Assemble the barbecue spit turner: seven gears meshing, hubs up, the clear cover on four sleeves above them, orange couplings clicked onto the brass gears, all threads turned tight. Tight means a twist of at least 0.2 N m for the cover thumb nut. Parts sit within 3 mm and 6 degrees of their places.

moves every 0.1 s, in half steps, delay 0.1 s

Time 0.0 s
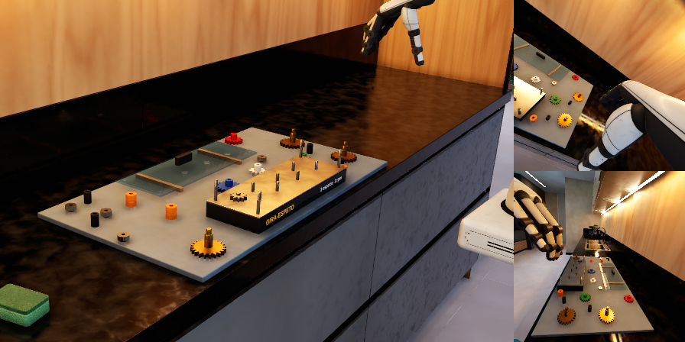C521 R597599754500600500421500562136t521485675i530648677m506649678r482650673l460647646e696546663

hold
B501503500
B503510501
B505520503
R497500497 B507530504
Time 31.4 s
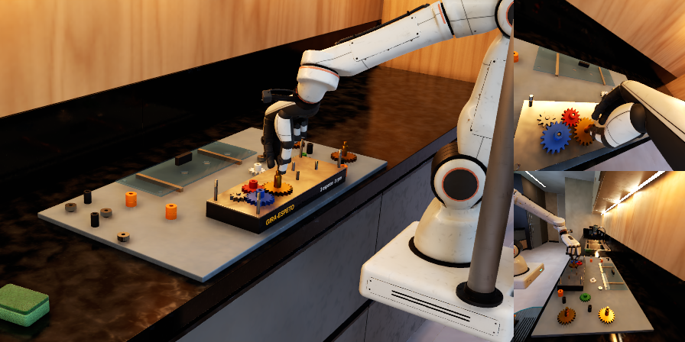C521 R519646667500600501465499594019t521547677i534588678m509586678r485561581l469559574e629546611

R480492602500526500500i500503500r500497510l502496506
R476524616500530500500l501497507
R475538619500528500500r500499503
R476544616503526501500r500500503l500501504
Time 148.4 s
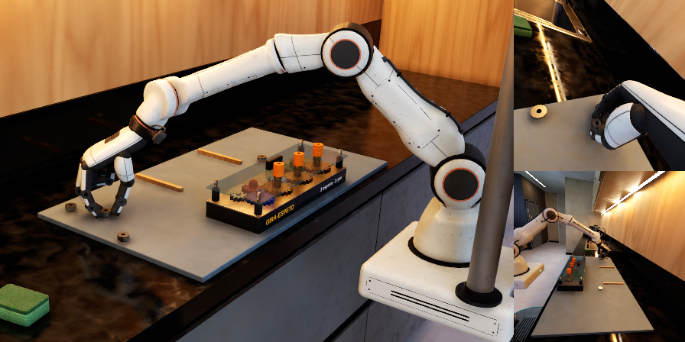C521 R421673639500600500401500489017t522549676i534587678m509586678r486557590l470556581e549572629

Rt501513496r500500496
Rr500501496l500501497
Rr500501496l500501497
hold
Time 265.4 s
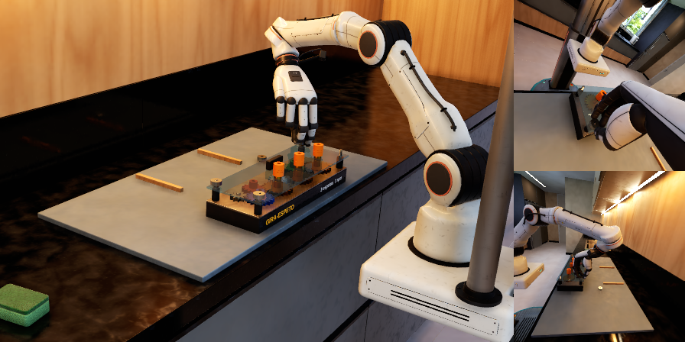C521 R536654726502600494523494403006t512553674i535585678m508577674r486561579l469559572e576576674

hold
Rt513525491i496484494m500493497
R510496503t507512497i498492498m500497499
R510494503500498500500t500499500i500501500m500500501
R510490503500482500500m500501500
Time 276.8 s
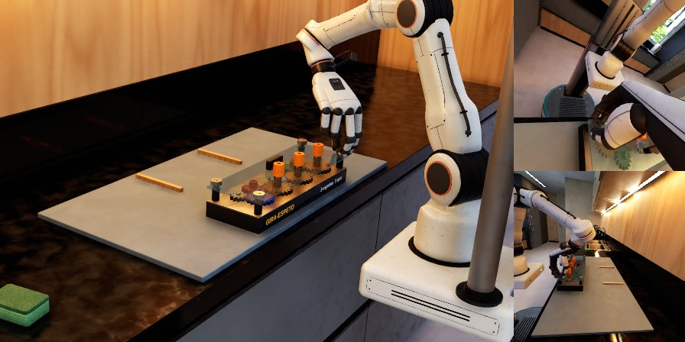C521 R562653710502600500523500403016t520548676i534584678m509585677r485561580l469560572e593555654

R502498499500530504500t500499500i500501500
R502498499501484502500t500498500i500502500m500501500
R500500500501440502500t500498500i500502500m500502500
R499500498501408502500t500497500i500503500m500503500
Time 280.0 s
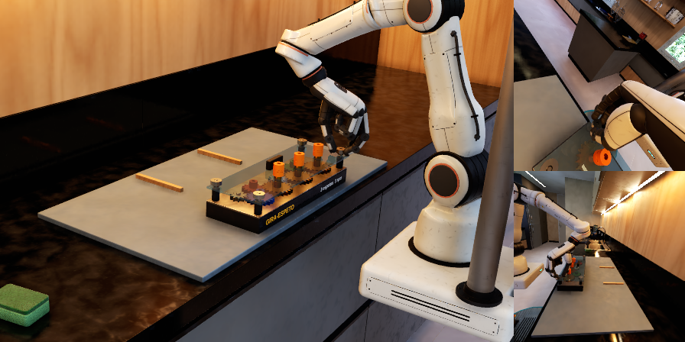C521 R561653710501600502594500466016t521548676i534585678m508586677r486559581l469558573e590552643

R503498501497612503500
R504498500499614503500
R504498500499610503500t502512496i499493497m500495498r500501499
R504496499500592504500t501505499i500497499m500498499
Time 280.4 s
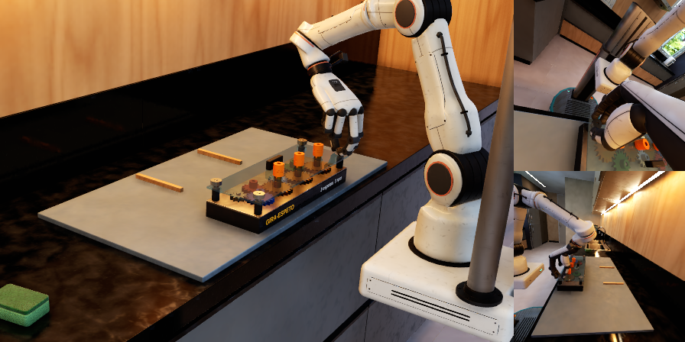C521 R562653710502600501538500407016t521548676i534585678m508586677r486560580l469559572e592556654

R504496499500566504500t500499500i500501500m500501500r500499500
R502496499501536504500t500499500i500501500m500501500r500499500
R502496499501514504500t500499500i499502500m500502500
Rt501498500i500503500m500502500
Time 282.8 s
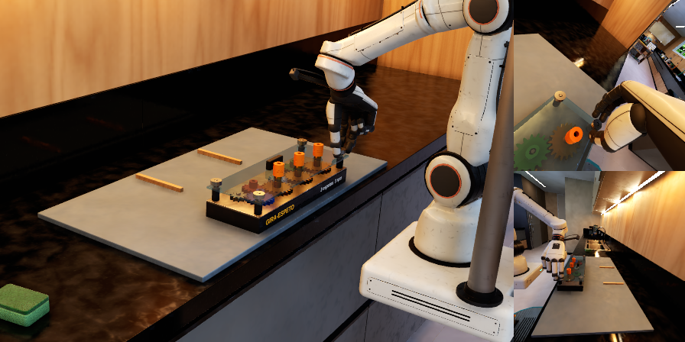C521 R562653709501600499533501594023t521544677i534588678m509588678r486557594l470555585e621545607

R501498497501432504500t501504499i500498499m500498499
R502496499503464503500t501510497i499495498m499495497r500501496l501501497
R502498499503510503500t501515495i498493497m499492496r500500496l501501496
R500498500501548502500i498492498r500500496
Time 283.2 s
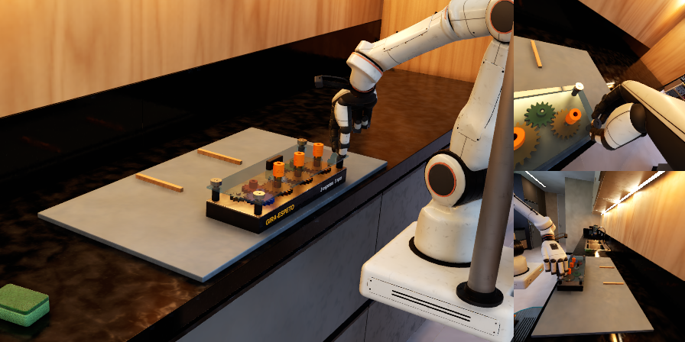C521 R562653709501600500495500600017t522547676i534586678m509586678r486558592l470556583e624546601

R499498503501574502500t501514496m500492497r500500496l501501496
R499498503500586500500i499491497r500500496
R499498503499596498500i499492497r500500496l501501497
R499498503499604498500m500493497r499501496l500501497
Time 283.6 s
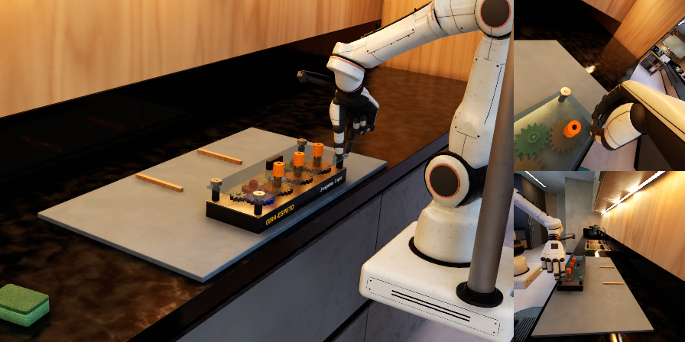C521 R562653709499600500548500588016t521548676i534585678m509585678r486557587l470557578e615544614

R499498503499610498500
R499498503497610499500t501513496i499494499m500494498r499501496l500501497
R500498504497612499500
R501498504497610499500i499495498r500501497l500501497
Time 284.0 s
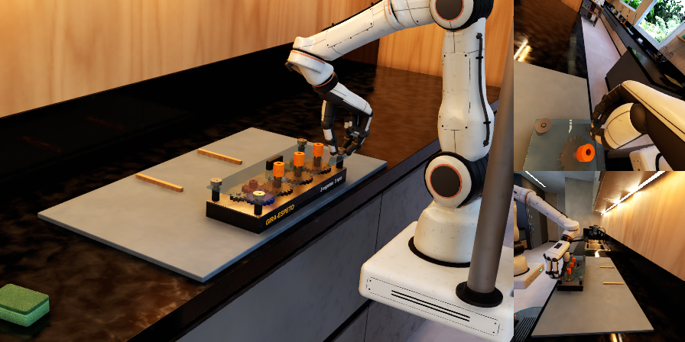C521 R561653709500600502597500524016t521548676i534585678m509585678r486558583l470558575e596547632

R501498502498610501500t502511497m500494497r500502498
R503498501498610501500t502509497i499496498m500496497r500502498l500501498
R503498503497614503500m500495498r500502499
R503498503497612503500t502512497m500494498
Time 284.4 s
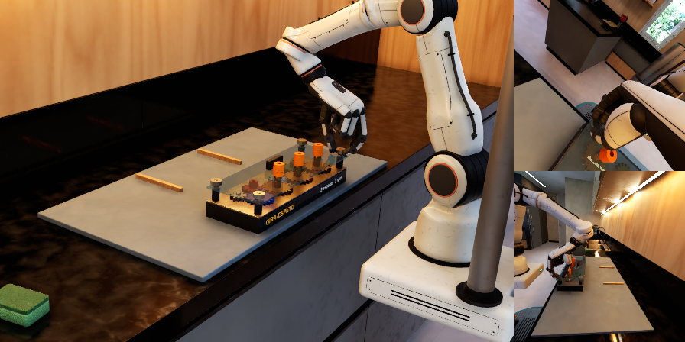C521 R561653710501600501583500444017t520547676i534585677m509586677r486560580l469560572e589554648

R504496500499610503500t503514496i498493498m499492497
R504496500499606503500t502511497i499495498m499494497
R504496499499588503500t501503499i500498499m500498499
R504496499500560504500t500499500i500501500m501501500
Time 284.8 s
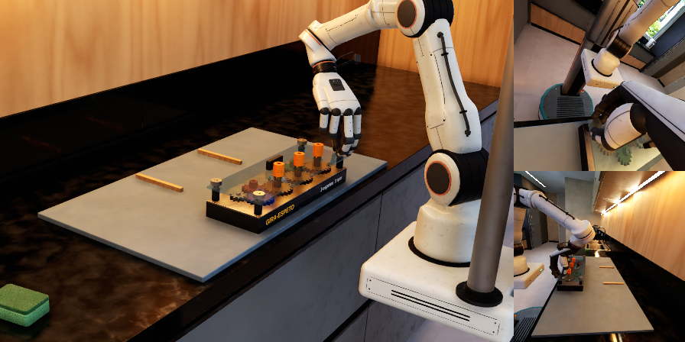C521 R562653710502600500518500402016t520548676i534585677m508586677r486561580l469560572e594555654

R502496499501512504500t500498500i500502500m501502500
R502496499501466502500t500498500i500502500m500502500
R499498498501426502500t500498500i500503500m500502500
R499500498500402500500t500498500i500503500m500503500
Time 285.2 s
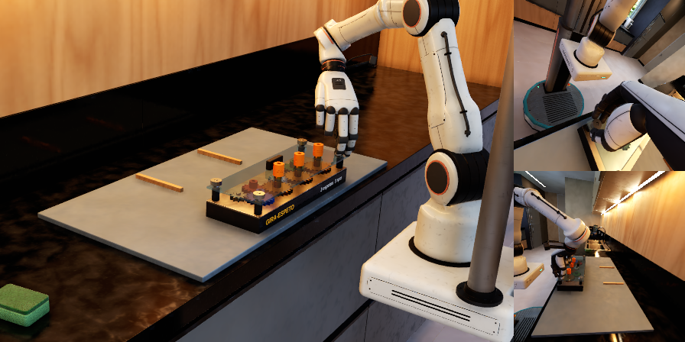C521 R562653710501600500520500402021t520545676i534587677m509588678r486561580l469560572e593555653

R499500496499390498500
R499498496499386498500t500499500m500502500r500499501l500499501
R499498498501388497500t501498500i500501500r500496504l501498505
R499498498501388497500r500497509l500498504
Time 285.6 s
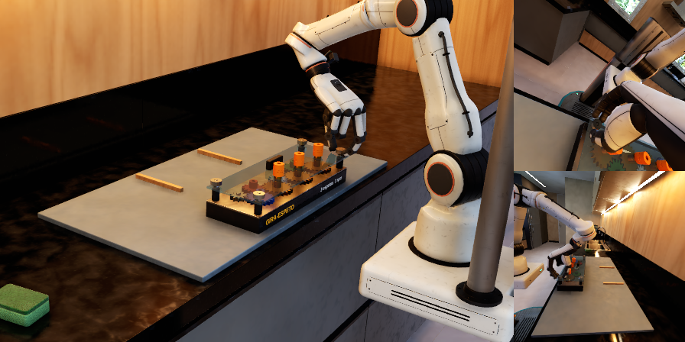C521 R562653710499600500585501448026t520543676i534590677m509591678r486560580l469559573e590552644

R499498498501388497500i500501501r500498507l501498508
R500498496501390497500l500499505
R502498495502388499500r500500503l500500504
R503498497500388500500i499500500r500500503l500500502
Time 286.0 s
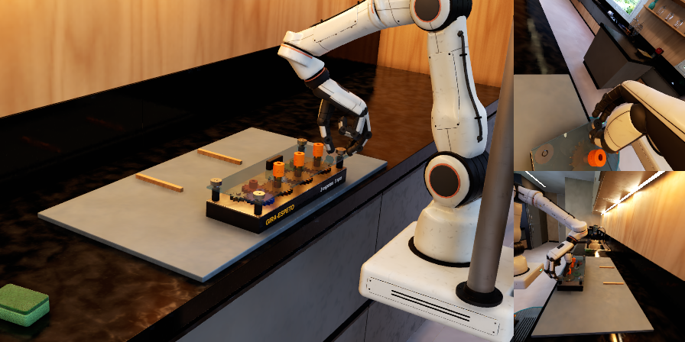C521 R561653710500600500596500529028t521542676i534591678m509592678r486557588l469557581e601546627

R503498497502392499500r500500503l501500502
R501498497503394501500t500501501i500497500m500498500r500500504l501499503
R500498496501398502500t500503501i500494500m500495500
R503498497501406502500t500504500
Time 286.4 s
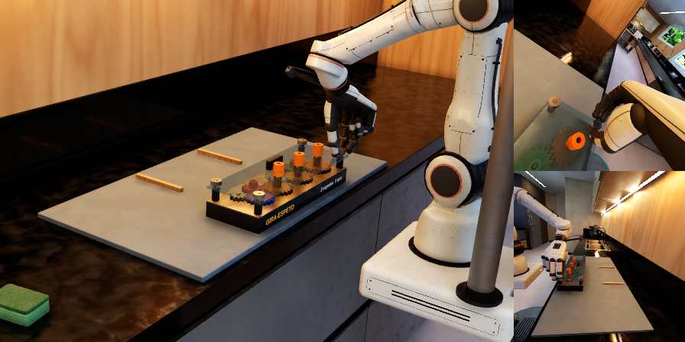C521 R561653709501600499545500589027t521542677i534590678m509591678r486557593l470556584e618545610

R503498497501422504500t500505500m500495500
R503498497501436504500t501505499i500497499m500498499r500500499
R502496499503460503500t501510497i499494498m499496498r500501496l501500497
R501498502503484503500t501515495i498491497m499493496r500500496
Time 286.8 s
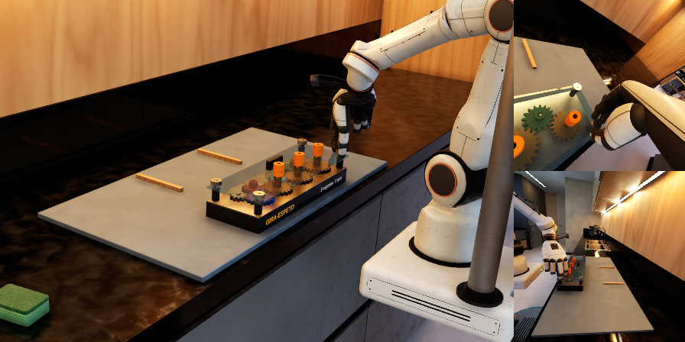C521 R562653709501600499493501600019t522547677i534586678m509587678r486557593l470556584e624547600

R500498500r500500496l501501496
R500496500501500502500t501512497i499493498m500495498r500500496l501501496
Rt501509497i499494498m500497499r500500496
Rr499501496l500501497
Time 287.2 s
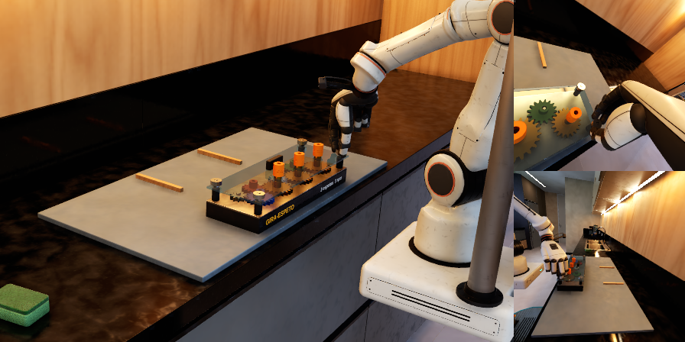C521 R562653709500600500489500599016t521548676i534585678m508586677r486557588l470557579e624547599

R500498500500514500500r499501496l500501497
R500498500500534500500r500501496l500501497
R500498500500556500500t501511497m500496498r500501496l500501497
R498498501500576500500t501512497i499493498m500495498l500501497
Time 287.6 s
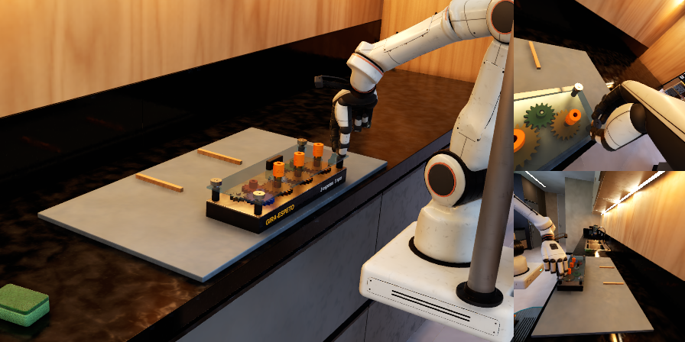C521 R562653709500600500506500600017t521547676i534585678m508586677r486558583l470558575e623546603

R499498503500590500500t501515496i499492497m500494497r499502498l500501497
R499498503499598498500r499502498
R499498503497606499500t502516496i498492498m500493498
R499498503497608499500t502516495i498492498r500502499
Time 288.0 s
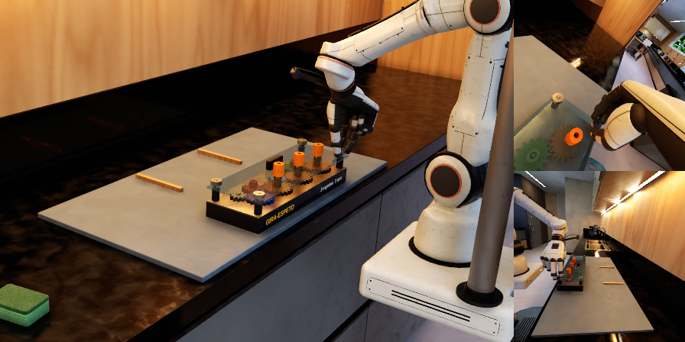C521 R561653709499600501568500573016t520547676i534584677m509585677r486560580l469559572e609545619

R501498502497610497500
R501500502496610500500t503515496i499493498m500494498
R501500504496610500500t502512497i499494498m500495498
R503498501496610501500t502511497m500496498
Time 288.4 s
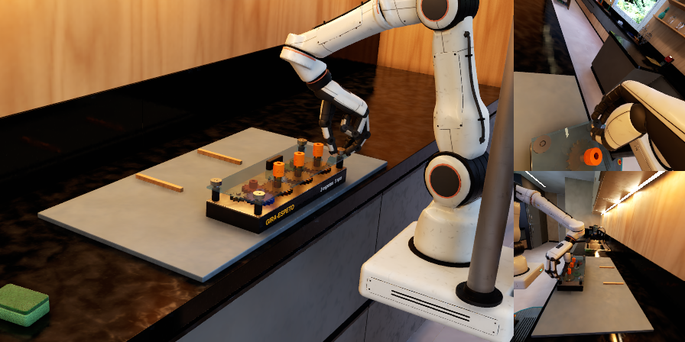C521 R561653709500600502600500500016t520548676i534584678m509586678r486561579l469559572e593549637

R503500501498614501500t502509497i499495498m500497498
R503498501498610501500t502508498i499496499m500497499
R503498501497612503500t503508498m500497499
R504498500498612505500t503510497i498494498m500495498
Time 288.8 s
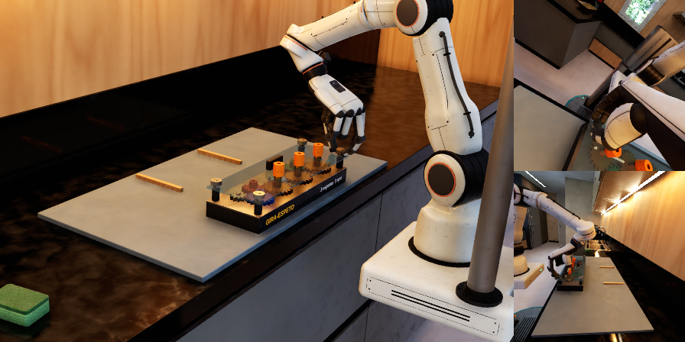C521 R561653710502600501567500425017t520547676i534585678m509586678r486561579l469559572e590555651

R504498499499606503500t502507498i499496498m500496498
R504498499499582503500t500502500i500499500m500499500
R502496499500548504500t499499500i500501500m500501500
R502496499500502504500t500499500i500502500m500502500
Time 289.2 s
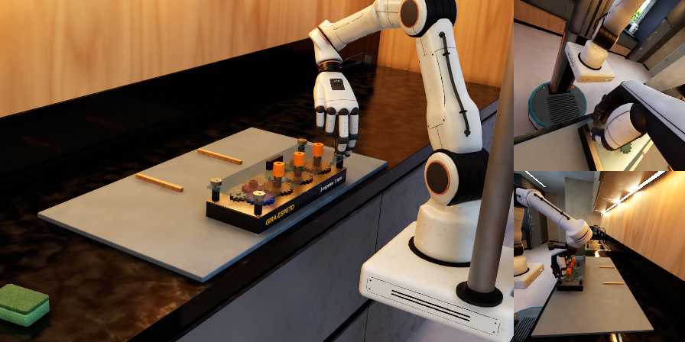C521 R562653710502600500504500400018t520547676i534585678m509587678r486561579l469559572e595555654

R501498497501458504500t500498500i500502500m500502500
R499500498501420502500t500497500i500503500m500503500
R499500496500396500500t500496500i500504500m500504500
R497500497499390498500i500504500m500503500r500498503l501498503
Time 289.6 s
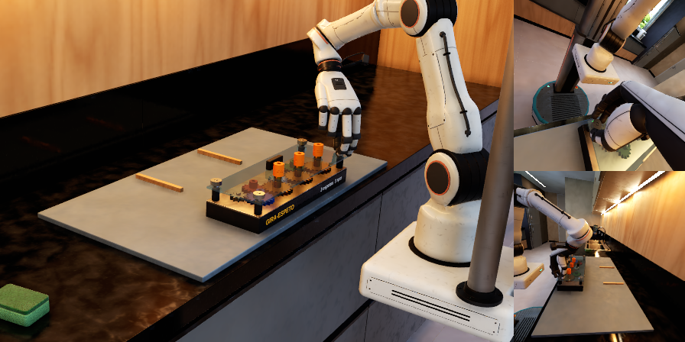C521 R562653710500600501542501409024t520544676i534588678m509590678r486561579l469559572e591555652

R499500498499388498500t501498500m500501500r500496505l500498505
R499500498501390497500r500497509l501497508
R501498497501388497500i499500500r500499506l501498507
R500496496501388497500t501500500r500500504l500500504
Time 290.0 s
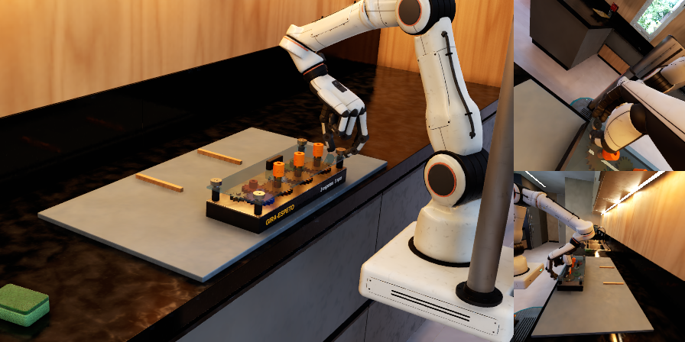C521 R561653710499600500596501471029t520541676i534592678m509592678r486557587l469556579e592550639

R500498496501390497500r500500503l500500502
R500498496502390499500r500500503l500500503
R501498497502390499500r500500503
R503498497502392499500r500500503l501500502
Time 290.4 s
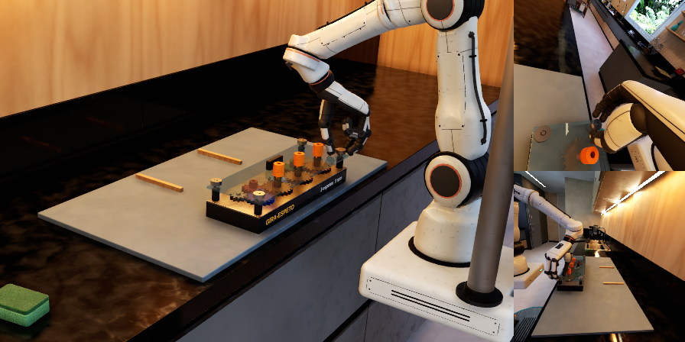C521 R561653710500600500586500551029t521541676i533591678m509592678r486558591l469556583e606545622

R502498495501394502500t500503500i500496500m500497500l501500501
R503498497501402502500t500504500i500494500m500495500
R503498497503408501500t500504500m500495500
R503498497503424503500t500504500i500497500m500496500
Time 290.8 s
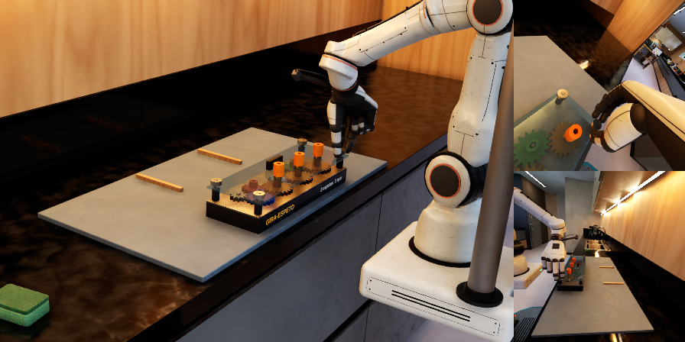C521 R562653709501600499526501597022t521544676i533587678m509588678r486557593l470556584e622545605

R502498499501444504500t500501500m500499500
R502498499501484502500t501507498i499495498m500497498r500500498l500500498
R500498500503524501500t501513496i499491497m500494497r500500496l501500496
R500500500503558501500t501516495i499491497m500493497r500500496
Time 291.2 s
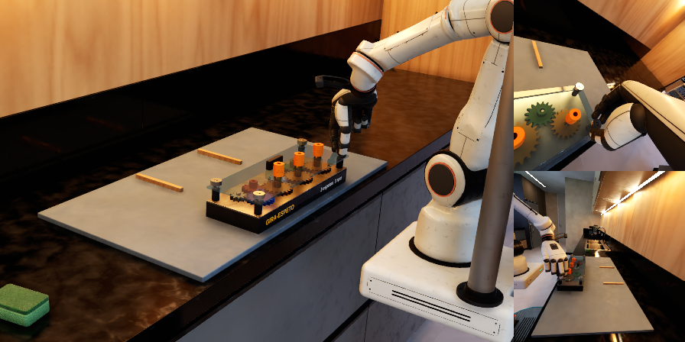C521 R562653709501600499498501600018t522547676i534586678m509586677r486557592l470556583e624546602

R499498503501580502500i498490497m500492497r500500496l501501496
R499498503500594500500r500500496l501501496
R499498503499602498500r500501496
R499498503497606499500t503515496r500501496l500501497
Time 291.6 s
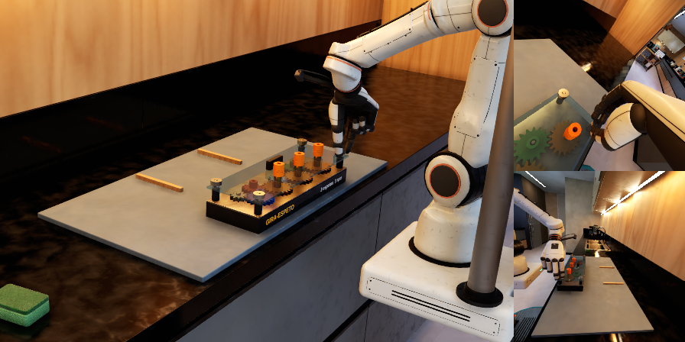C521 R562653709499600501556500583016t521547676i534585678m509585677r486557587l470557578e613544616

R499498503497608499500r499501496l500501497
R501498502497610499500
R501498502497614499500m499494498r499501496l500501497
R501498502496612500500
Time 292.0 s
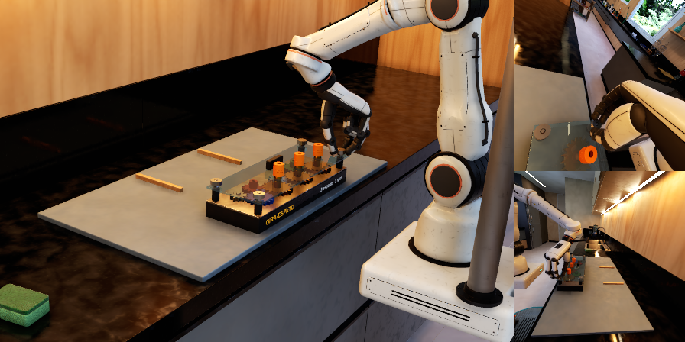C521 R561653709500600502599500515016t521547676i533585678m509585677r486558583l470558575e595548634

R501498502496610501500t503514496i499493498r500502498l500501498
R503498501496610501500t503513496m500495498r500502499
R503498501499612503500t503511497r500502499
R503498501499612503500i499493498
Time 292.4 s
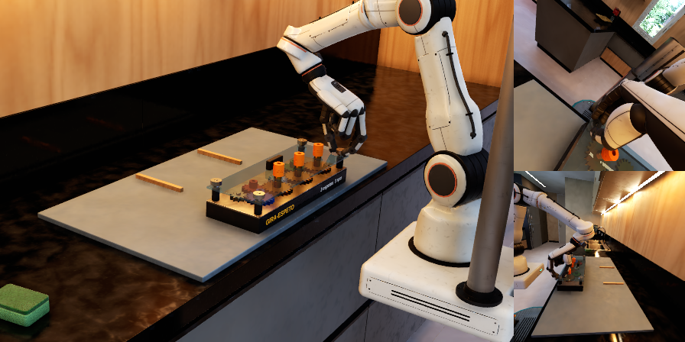C521 R562653710501600501577500437016t521548676i534585678m508585678r486560580l469559573e589554649

R504498499499610503500t502510497m500495498
R503498501500602504500t501506499i499496499m500497499
R502496499500576504500t500501500i499500500m500499500
R502496499500548504500t500499500i500501500m500501500
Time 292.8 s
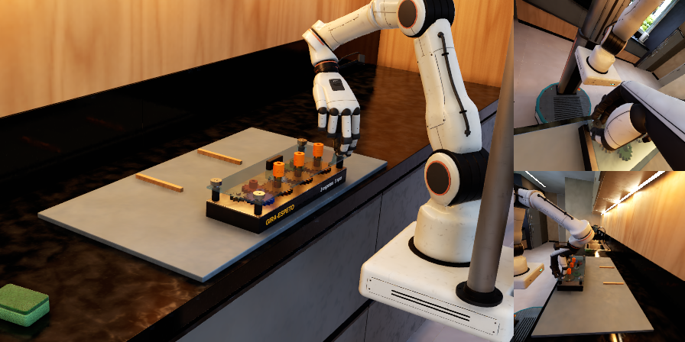C521 R562653710503600500512500401017t521547676i534585678m509586678r486561580l469559572e594555654

R502498499500522504500t500499500i500502500m500502500
Rt500498500i500502500m500502500
Rt500498500i500503500m500503500
Rt501496500i500504500m500504500
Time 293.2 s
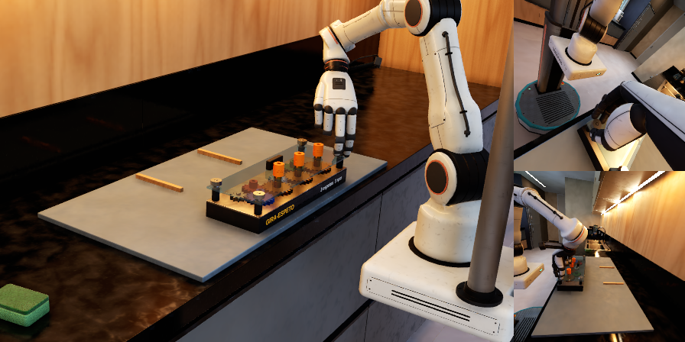C521 R562653710501600500497500400021t520545676i534588679m509588678r486561580l469559572e596555654

Rt501497500i500504500r500498505l501498504
R502498499501498502500l500498504
R502498499500482500500r500496506l501497508
R499498498500458500500r500499507
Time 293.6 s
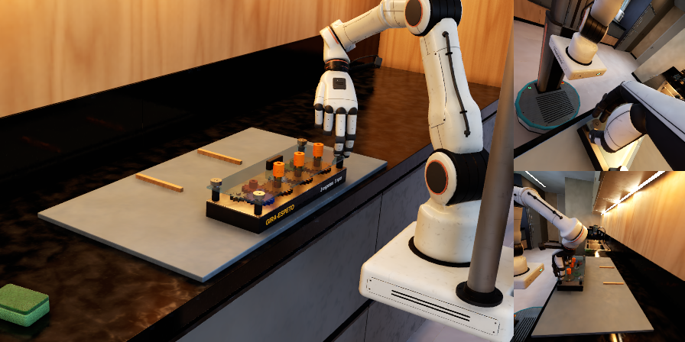C521 R562653710500600500499500400028t521542676i534592678m509592678r486559584l469557576e596555654

R497500497500428500500r500499506l500500505
R499500498500402500500r500500506l500500502
R499500498501390497500r500500503l500500503
R499500496501390497500r500500503l501500502
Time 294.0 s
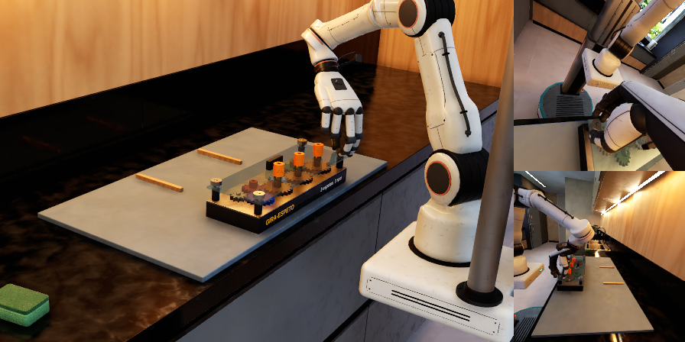C521 R562653710499600500555501416029t521542676i534592679m509592678r486557592l469556582e590554650

R499498496501388497500l501500502
R499498498501386497500
R501498497501390497500
R500498496501390497500
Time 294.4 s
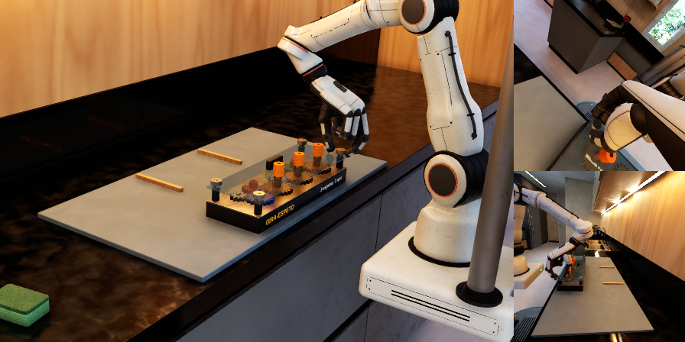C521 R561653710499600500599501485029t521542676i534592679m509592678r486557594l470556584e593549636

R500498496502388499500
R501498497502388499500
R503498497502390499500
R503496497503392501500t500501500i500497500m500498500
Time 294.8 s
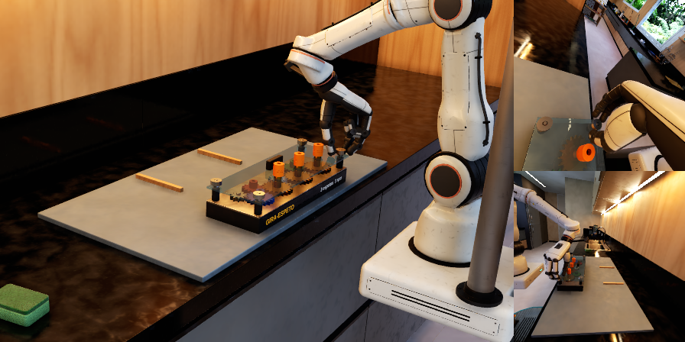C521 R561653710501600499577500563029t521542676i534592679m509592678r486557594l470556584e609545619

R503496497503400501500t500505500i500493500m500495500
R503498497503404501500
R501498497503418503500t500504500m500495500
R501498497503436503500t500501499i499498499m500499499
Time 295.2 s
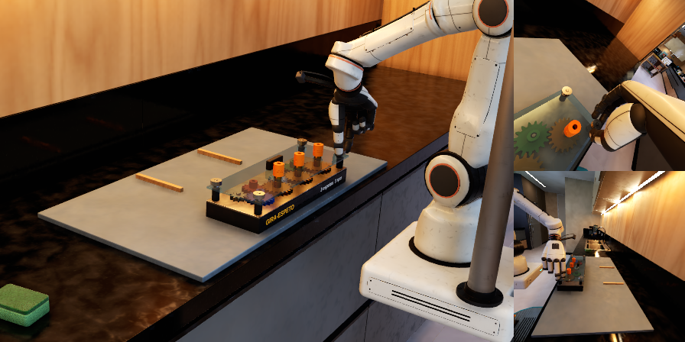C521 R562653709501600499514501599020t521545677i534586679m509587678r486557594l470556584e623546603

R502498499t500506498i499495498m500497498r500500497l500500498
R502498499501512502500t501512496i498492497m500495497r500500496l501500496
R500498500501552502500t501515495i499491497m500494497r500500496
R500498500501576502500t501512497m500495498r500500496l501501496
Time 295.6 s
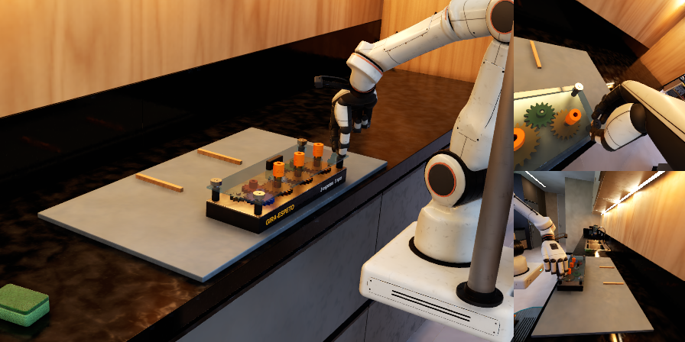C521 R562653709500600500504500600017t521548676i534585678m509586677r486557591l470556582e623546603

R499498503500590500500t502513496m500494498r500500496l501501496
R499498503499600498500r500500496
R499498503499604498500t502514496i498491497m500493498r500501496l500501497
R499498503499608498500r500501496l500501497
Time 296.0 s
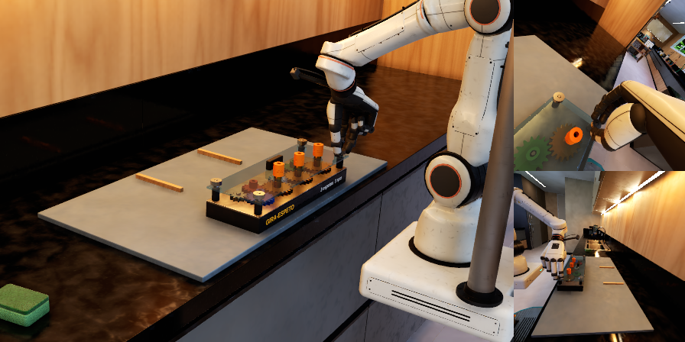C521 R562653709499600501567500575016t521548676i534585678m509585677r486557586l470557577e610545619

R499498503497612499500
R501498502496610500500t502515496r499501497l500501497
R501498502496610501500
R501500502498614501500r499502498
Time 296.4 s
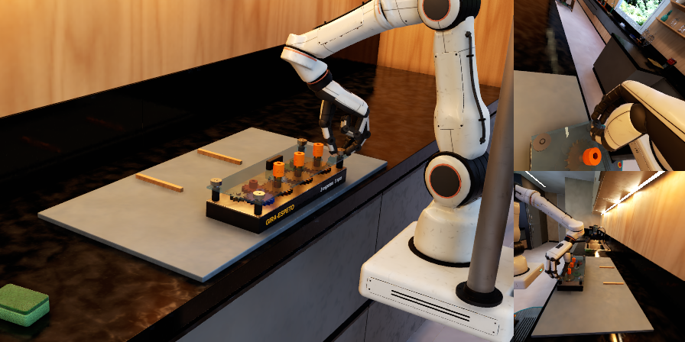C521 R561653709500600502600500502016t521547676i534584678m509585677r486558582l470559574e593549636

R501498502498612501500
R503498501496612501500
R503498501497612503500t503513496i498492498m499494497r500502498l500501499
R503498501499610503500
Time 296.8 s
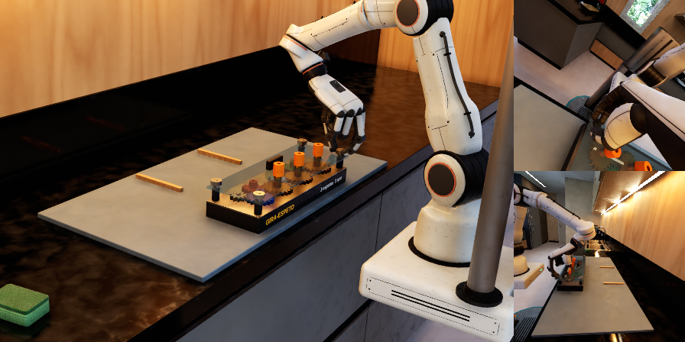C521 R562653710502600501567500426016t521548676i534584678m509585678r486559581l469559573e590555651

R503498501500604504500t502509498i499495499m500496499r500501499
R502498499500586504500t500503499i500498499m500499500r500499501l500499501
R502496499500560504500t499499500i500500499m501501500
R502498499500528504500t500499500i500501500m500501500
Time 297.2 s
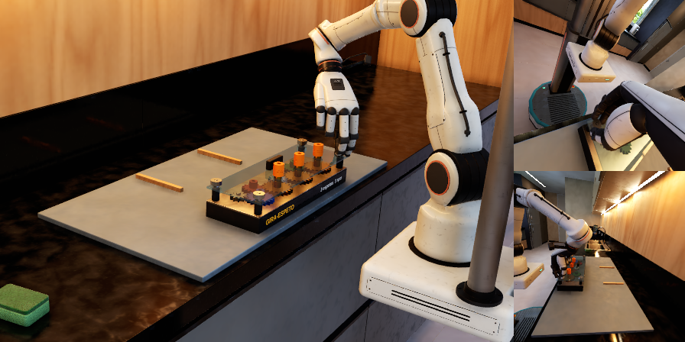C521 R562653710502600500504500400017t521547676i534585678m509586678r486560580l469559572e595555654

Rt500498500i500502500m500502500l501500500
Rt500498500i500503500m500502500
Rt500496500i500504500m500504500
Rt500498500i500503500m500503500
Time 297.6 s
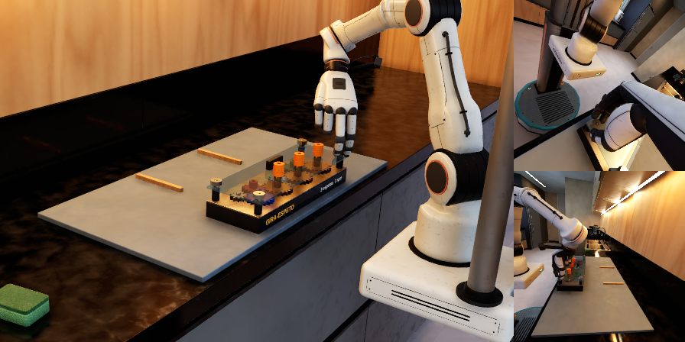C521 R562653710501600500497500400022t520544676i534588678m509589678r486559581l469559573e596555654

R502498499500496500500t501498500i500503500r500497504l501497504
R502498499498478501500i499502500m500501500r500498509l501497505
R500500500497452499500l501498508
R497502499497422497500r500500504l500499506
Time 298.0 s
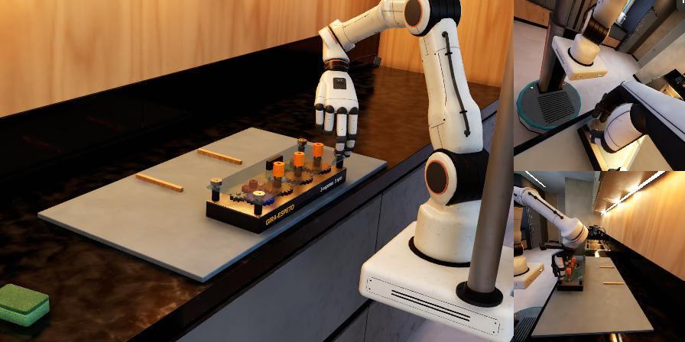C521 R562653710500600499509499400028t521542676i534591678m509591678r486557587l470556577e594556655

R497502499497400497500r500500503l501498504
R496500500496388495500r500500503l500500503
R497498497498388494500r500500503
R496498495498386494500r500500503l500501502
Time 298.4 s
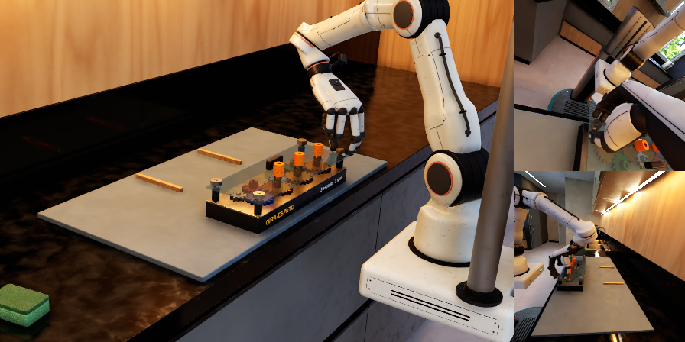C521 R561653710502600497574496433028t521542676i533591678m509592678r486557591l470555583e588555649

R500498496500388496500
R500498496501388497500
R502498493502388499500t500499501
R502498495502390499500
